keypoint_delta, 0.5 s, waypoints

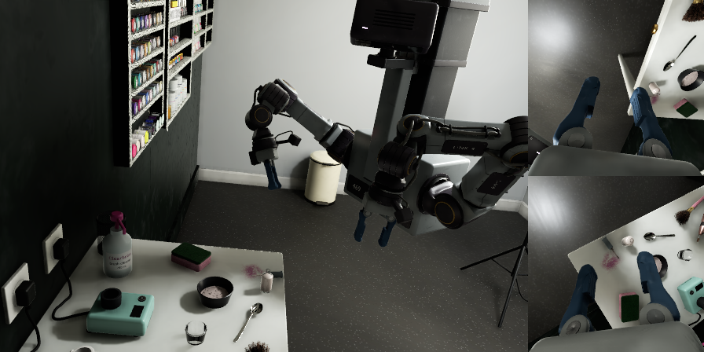R 76 464 1064, 32 85 -42, -22 -36 -91, 48. L 279 460 825, -10 100 -2, -99 -9 7, 37. Base. Camera 718, 4 39 92, 99 -11 0

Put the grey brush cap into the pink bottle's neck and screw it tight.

R482593539529441400460441444 L471601588433464518404489458 B500500500
